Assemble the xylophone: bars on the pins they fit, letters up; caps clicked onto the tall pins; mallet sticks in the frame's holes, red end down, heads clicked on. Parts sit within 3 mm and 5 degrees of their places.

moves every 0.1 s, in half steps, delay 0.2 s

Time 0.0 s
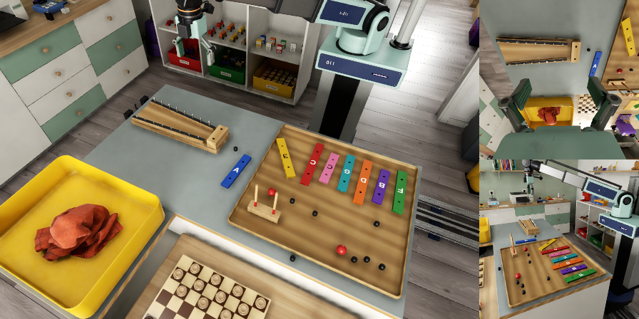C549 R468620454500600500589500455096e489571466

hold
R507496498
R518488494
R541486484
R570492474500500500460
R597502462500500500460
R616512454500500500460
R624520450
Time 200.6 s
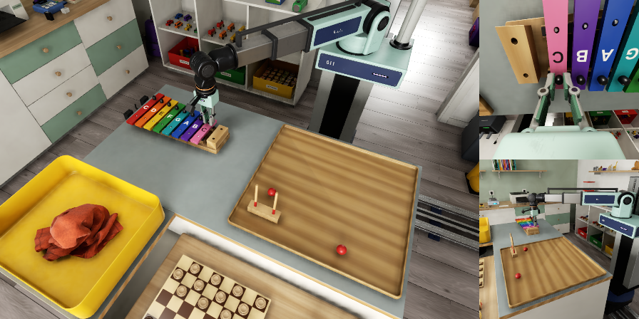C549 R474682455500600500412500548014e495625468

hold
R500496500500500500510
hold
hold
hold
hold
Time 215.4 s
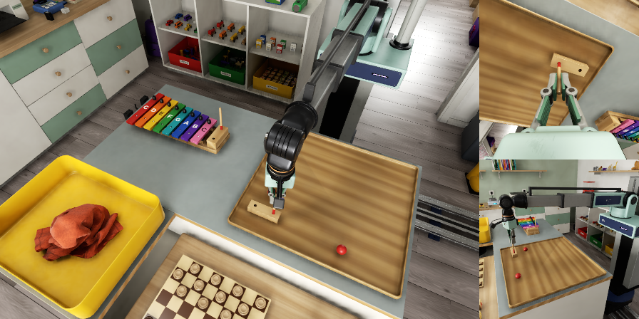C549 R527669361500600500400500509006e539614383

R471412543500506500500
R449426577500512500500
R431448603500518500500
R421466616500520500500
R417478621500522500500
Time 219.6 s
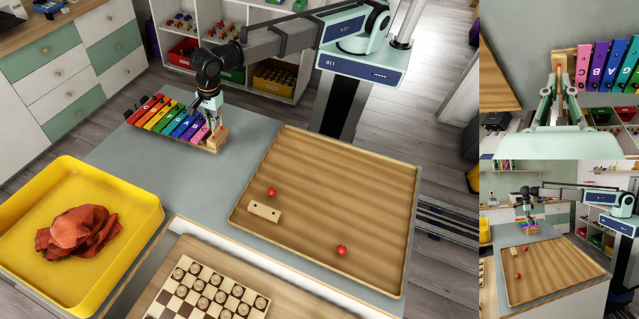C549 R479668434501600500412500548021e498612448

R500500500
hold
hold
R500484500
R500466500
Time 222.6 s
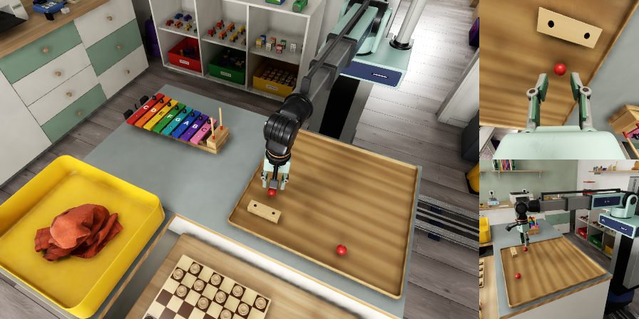C549 R528682382500600500401500515041e541625403

R497534500
R497552500
R497554500
R500548500
R500536500
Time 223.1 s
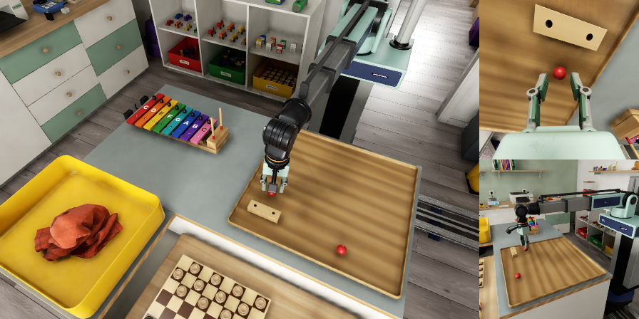C549 R528690382500600500401500515041e541631403

R500520500
hold
hold
hold
R500500500500500500460
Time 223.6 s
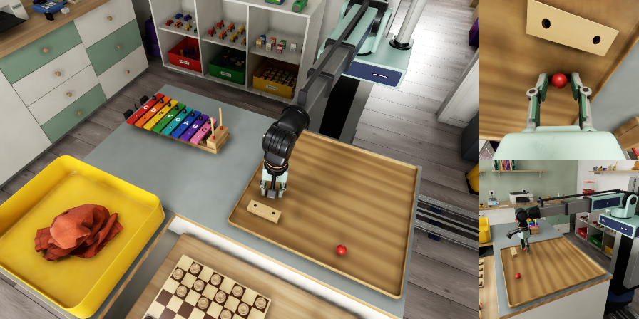C549 R528693382500600500401500515041e541635403

R500500500500500500460
R500500500500500500460
hold
hold
hold
hold
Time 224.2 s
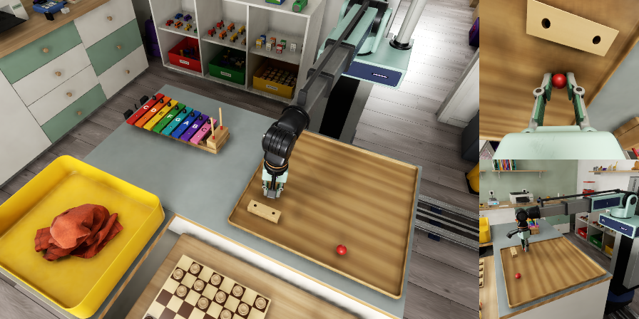C549 R528693382500600500401500515025e541635403

hold
R500486500
R500466500
R498434503500502500500
R494406511500504500500
R482386526500510500500
R470380545500514500500
R456384565500516500500
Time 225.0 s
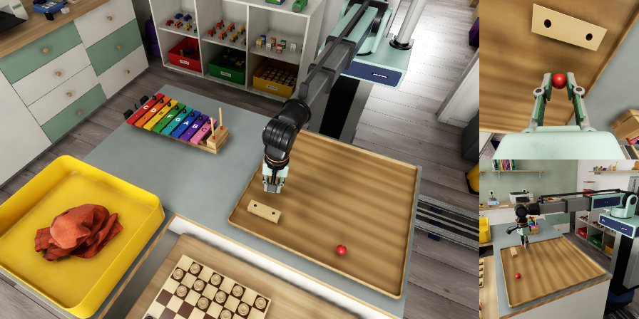C549 R528683383500600500401500517025e540623405

R445396582501516498500
R435410594501516498500
R428424604500516500500
R423438610502516501500
R422448614502516501500
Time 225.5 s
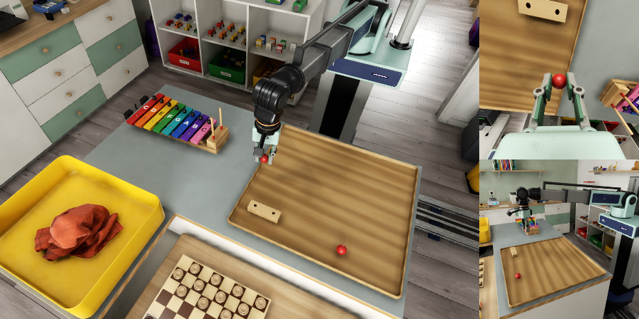C549 R518661397500600500404501527025e531606419

R421458616502516501500
R420462617500516500500
R418468619500516500500
R418470619500516500500
R420478617502516501500
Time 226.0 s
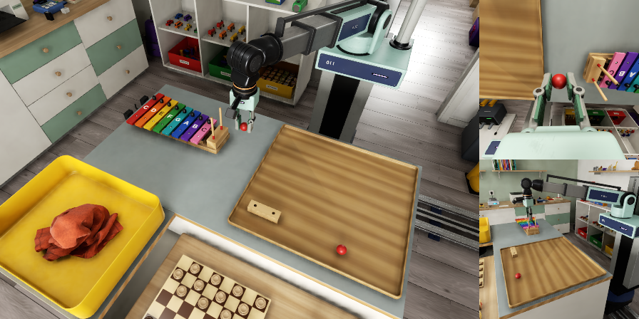C549 R502651420500600500407500538025e518598440

R426486610502516501500
R438498591502512501500
R454508568
R472512542500504500500
R487512520
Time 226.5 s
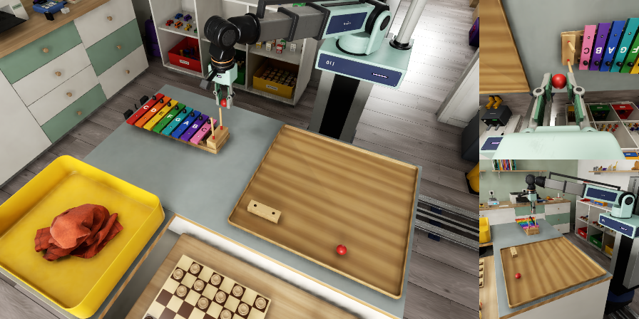C549 R488648442500600500412500547025e507596458

hold
R499504502
hold
hold
R500510500
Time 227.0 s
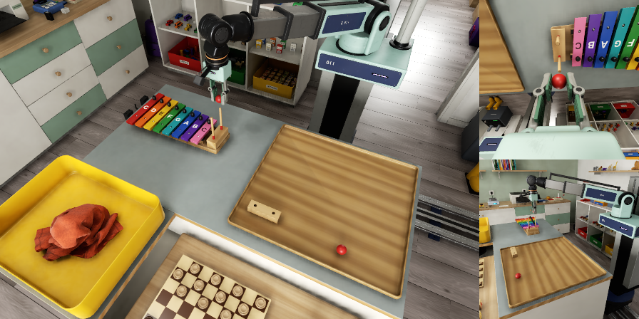C549 R485650446500600500412500548025e505597460

R500520500
R500530500
R500536500
R500534500
R500532500
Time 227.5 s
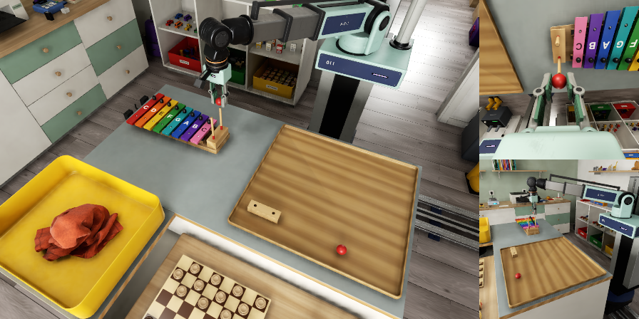C549 R485654446500600500412500548025e505601460

R500528500
R500526500
R500526500
R498528499
hold
